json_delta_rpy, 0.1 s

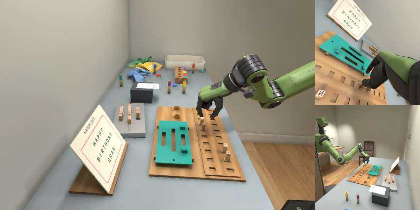R 498 -488 114, -17 -16 -97, 54 -84 4, 11, tips 14 28 125, 15 65 126, 6 44 74, -10 40 66. Base. Camera 1121 -96 482, -63 -65 -42, -73 68 3

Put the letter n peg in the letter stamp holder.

{"base": {"forward": -14.7, "left": -0.3, "turn_left": 2.6}}
